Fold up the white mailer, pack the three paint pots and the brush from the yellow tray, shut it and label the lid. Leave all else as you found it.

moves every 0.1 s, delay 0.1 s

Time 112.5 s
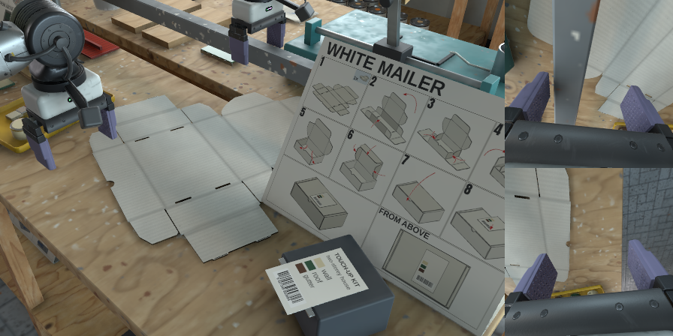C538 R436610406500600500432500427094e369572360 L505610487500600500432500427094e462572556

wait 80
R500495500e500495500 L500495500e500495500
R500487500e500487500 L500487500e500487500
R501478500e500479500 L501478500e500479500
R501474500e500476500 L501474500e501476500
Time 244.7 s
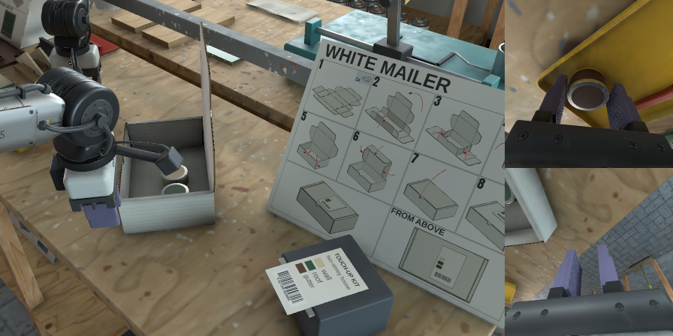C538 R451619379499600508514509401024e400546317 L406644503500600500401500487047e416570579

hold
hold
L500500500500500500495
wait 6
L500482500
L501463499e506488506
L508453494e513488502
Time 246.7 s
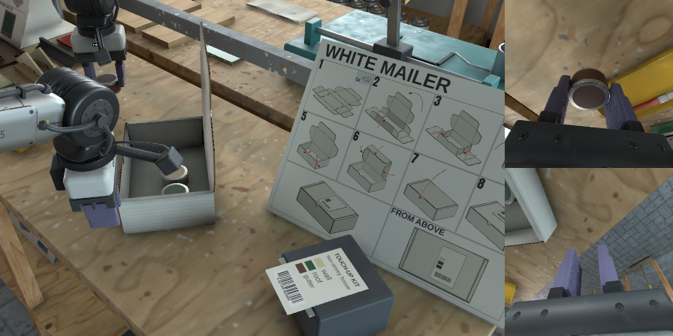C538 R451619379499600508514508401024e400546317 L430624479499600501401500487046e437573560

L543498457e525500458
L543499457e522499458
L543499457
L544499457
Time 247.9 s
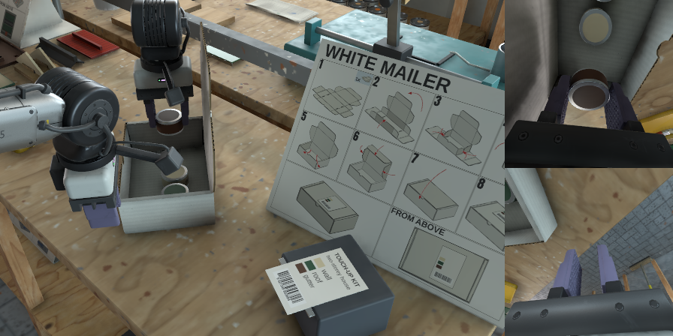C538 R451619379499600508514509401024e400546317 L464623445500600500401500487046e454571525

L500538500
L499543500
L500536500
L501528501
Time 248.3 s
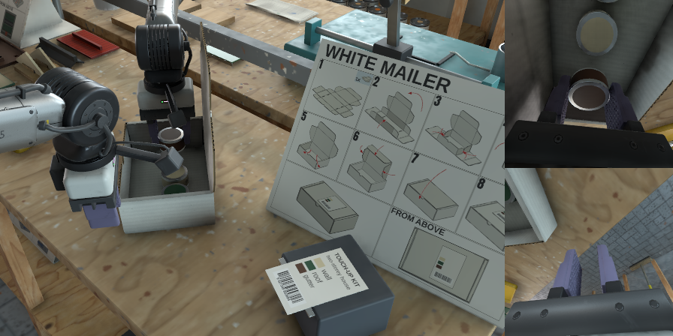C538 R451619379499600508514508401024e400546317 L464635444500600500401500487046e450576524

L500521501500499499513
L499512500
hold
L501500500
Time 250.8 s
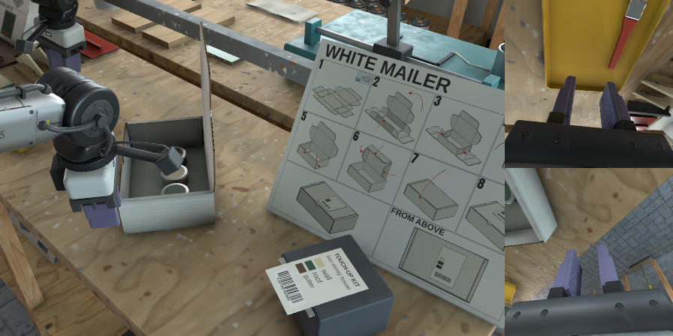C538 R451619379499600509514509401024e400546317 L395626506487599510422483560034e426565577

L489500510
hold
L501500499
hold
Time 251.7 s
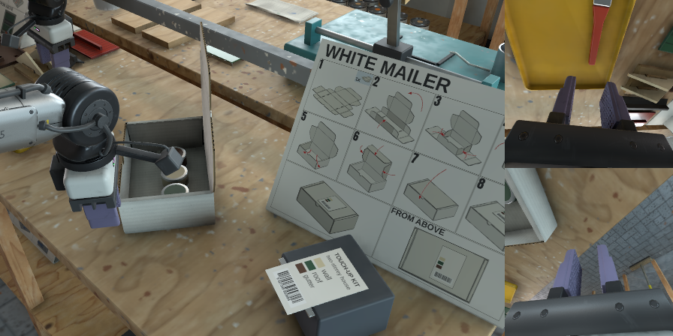C538 R451619379499600508514509401024e400546317 L392626508487598511424483563034e425565579

hold
L489515493500498500500
L479531486500496500500
L476537484500496501500
L482533489500497500500
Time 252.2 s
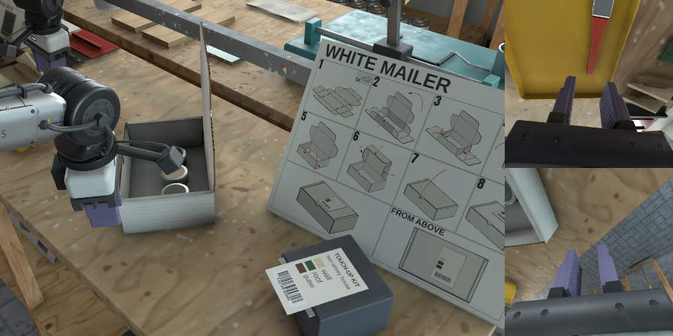C538 R451619379499600508514508401024e400546317 L387635505486598511422482560034e422573573

L490529497
L494524500
L497514501
L499505501
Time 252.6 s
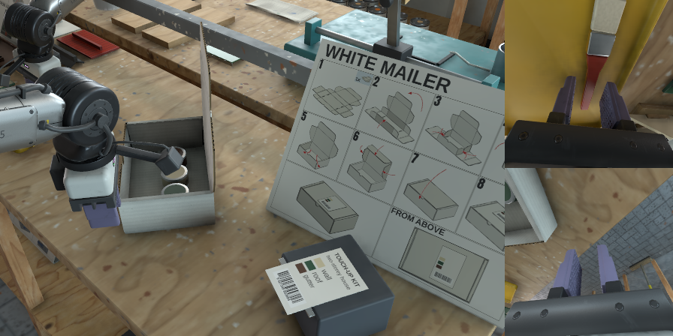C538 R451619379499600508514509401024e400546317 L383645503486598511421482558034e419577571

hold
L500500501500500500466
hold
L500500500
hold
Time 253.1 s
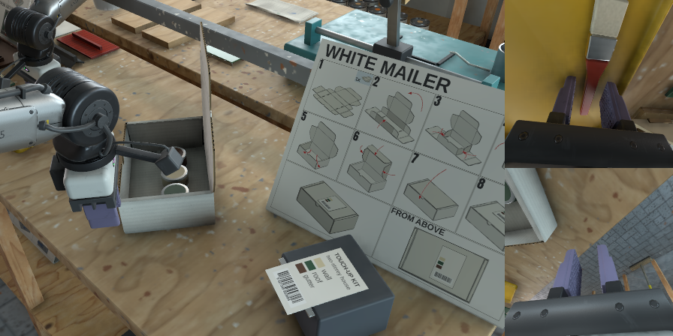C538 R451619379499600508514509401024e400546317 L382647503486598511421483558034e419577571

hold
hold
L500501500
hold
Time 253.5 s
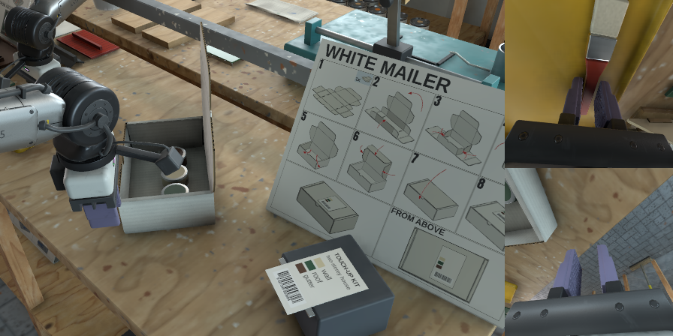C538 R451619379499600508514509401024e400546317 L382646503486598511421483558019e419577571

hold
L503483498
L506464495500499500500
L512451491500498500500e514491500
L518450485500497500500e520494493
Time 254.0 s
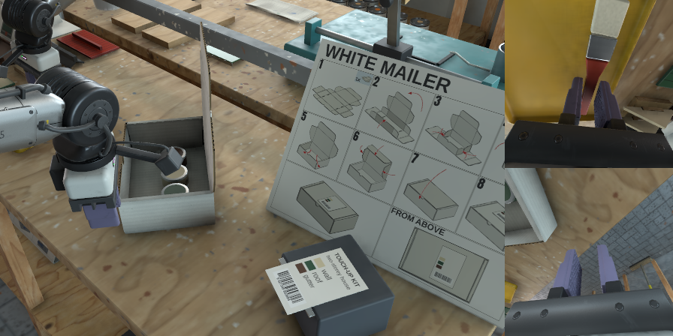C538 R451619379499600508514509401024e400546317 L384637502486598510420483558019e420576572

L529464474500493500500e524500482
L538483463500489501500
L544495457500486501500
L546500456500485500500
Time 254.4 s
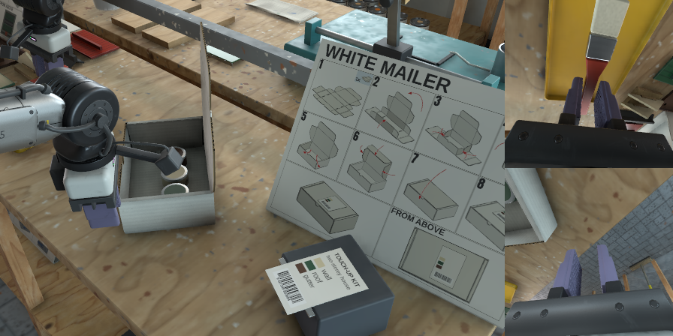C538 R451619379499600508514508401024e400546317 L397624490484598509414482548019e429575565

L546501456500485500500
L545501456500486500500
L545501456500486500500
L545501457500485500500
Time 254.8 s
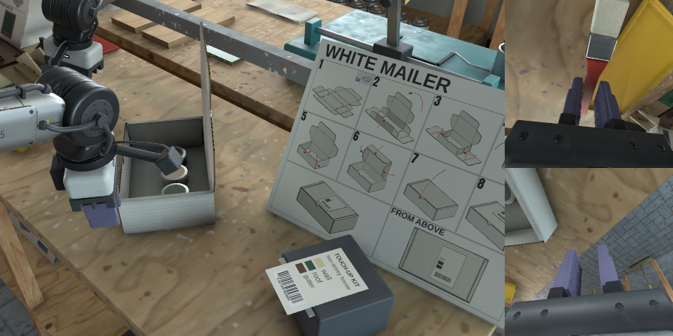C538 R451619379499600508514508401024e400546317 L416625471482598506406481528019e438578551

L545501457499485500500
L545501457499486500500
L546501457500486499500
L546501457500485499500
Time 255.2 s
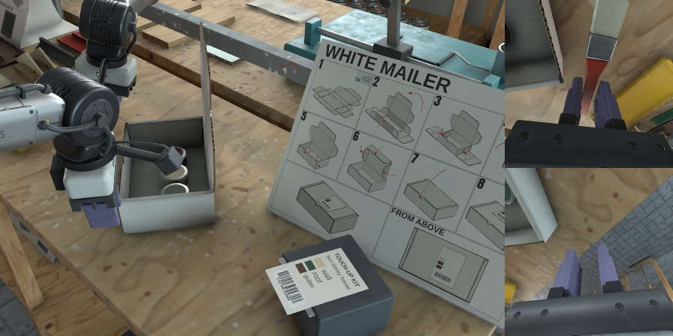C538 R451619379499600508514508401024e400546317 L435625453481598502402481508019e444579536

L545501457500485500500
L542501460500487500500
L527500475499492499500
L510500491499497499500
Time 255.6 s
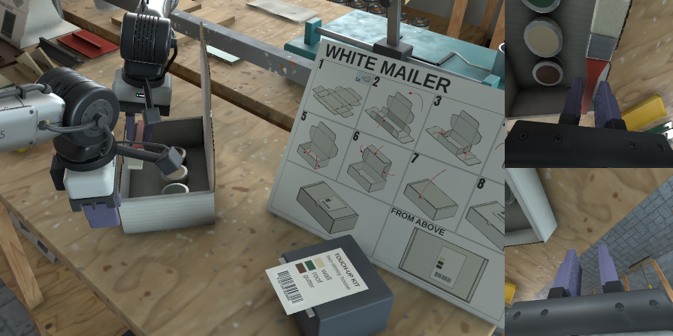C538 R451619379499600508514508401024e400546317 L453626436480598498403480488019e449578519

hold
hold
hold
hold
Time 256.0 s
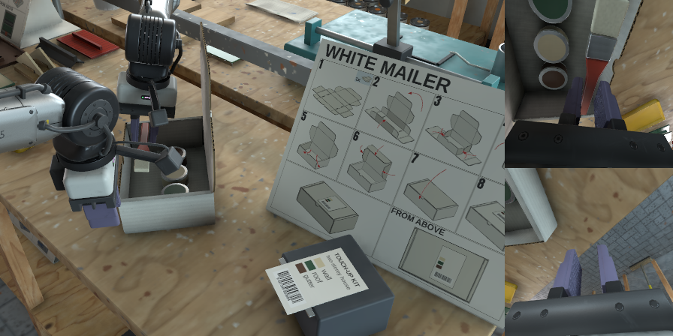C538 R451619379499600508514509401024e400546317 L454626435481598497403481487019e449578517

L498519500
L497538499
L495543499
L496536500
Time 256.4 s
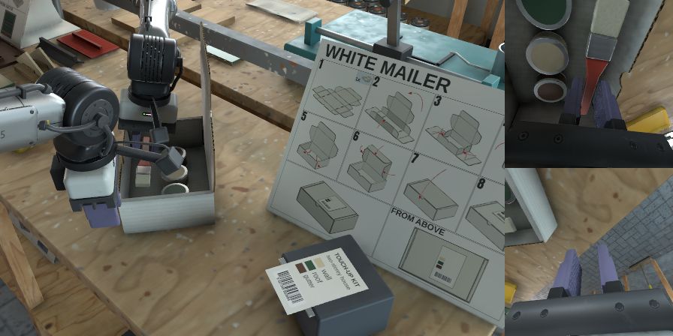C538 R451619379499600508514508401024e400546317 L452638435480598498403480487019e445582515

L498528500e494505496
L498521500500499500510
L499511500500499500506
hold
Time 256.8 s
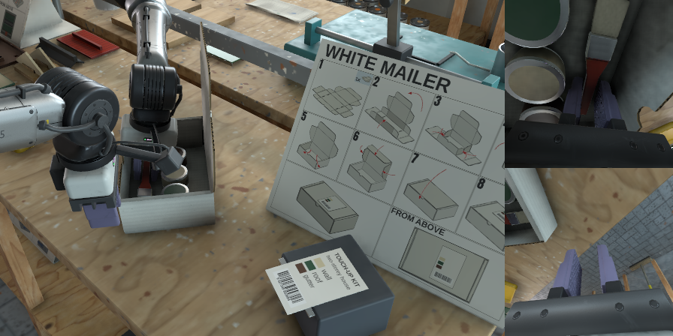C538 R451619379499600508514508401024e400546317 L452646435481598497403480487019e444583514

hold
hold
hold
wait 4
R504490508500487500512 L505477500
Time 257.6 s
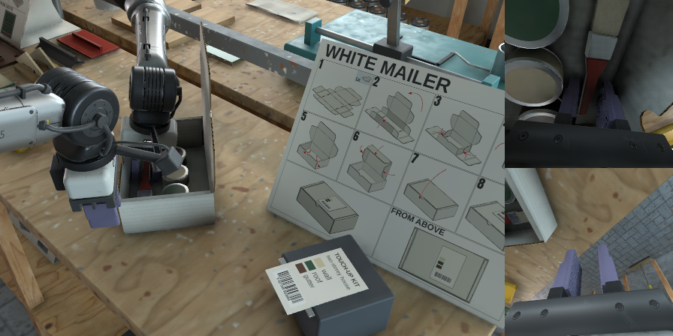C538 R451619379499600508514509401024e400546317 L451647435481598497403481486025e443584514

R508481517500475499500 L509455502500499499509
R511476522500469499500e523491508 L511451506501491499500
R510477521499469500500 L506462510502482499500
R508477520499469500500 L500476512503476498500
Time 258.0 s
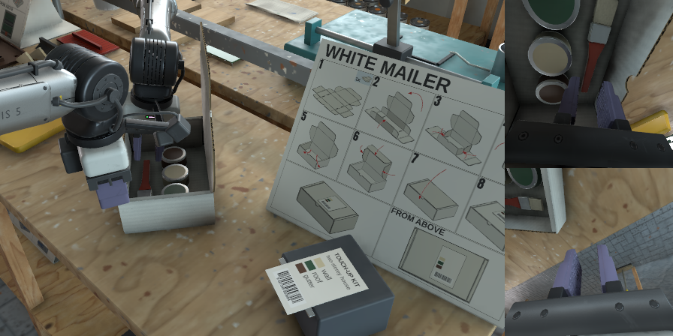C538 R454611385497600508547508412031e409543320 L455631436482598497404482478034e447580519

R509477520499469499500 L498486513503473498500
R510477520499469499500 L498493514503472498500
R510477520499469500500 L497495513503471498500
R509477520500469500500 L497497514503472498500
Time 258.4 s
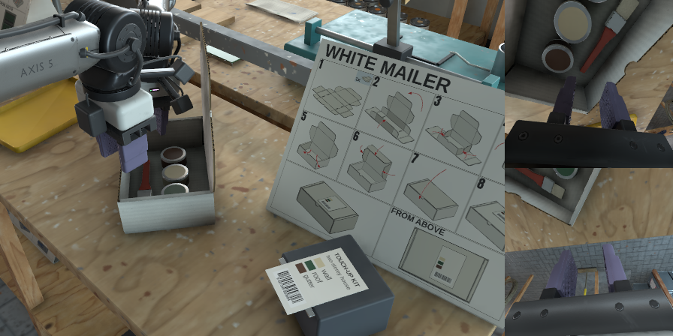C538 R457602393496600505578506437036e416541323 L454626441487599495417486447034e445581524

R509477520500469499500 L497498514503472498500
R510476521500469499500 L497498514504472498500
R512475524499469500500e527485520 L497498513503472498500
R517472530499471500500e531483525 L497498514503472497500
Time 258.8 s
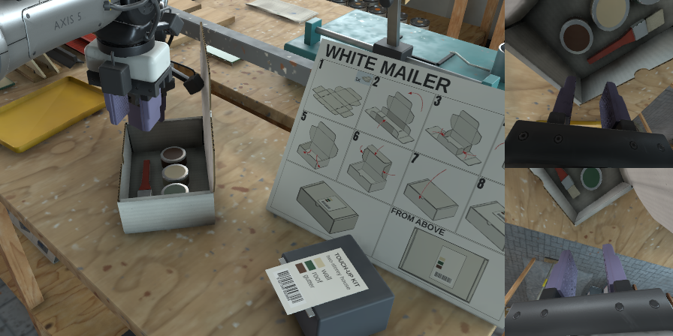C538 R461593401495600502597505478036e425537329 L453624447492600495445491417034e440585529

R521469536500475499500e533483531 L497499515503472497500e488507510
R525468542500485499500 L497499514503472498500e488506508
R529471544 L497501513503472498500
R537483539500499500500 L497509513503474498500
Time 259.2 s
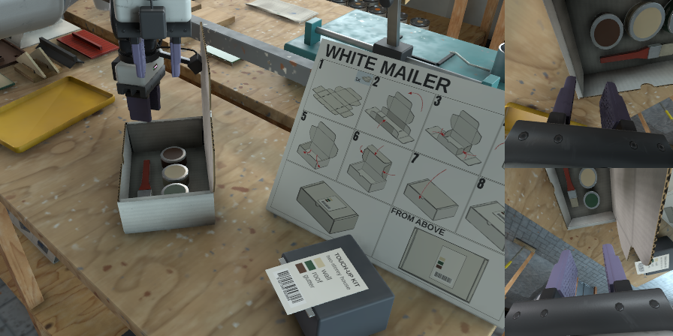C538 R470580416495600499599505513036e439530342 L452624453497600497483496402034e434588533

R541496529 L497516512503478498500
R528501515 L498513507502487499500
R512501505
hold
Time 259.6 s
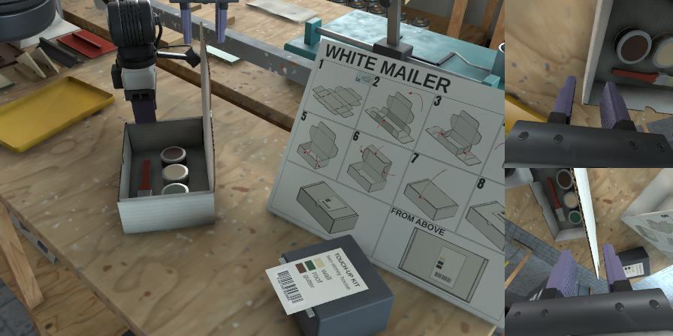C538 R484576429495600499599505514036e448528357 L451628458500600500513500401034e428592535

hold
hold
hold
hold
L499499499
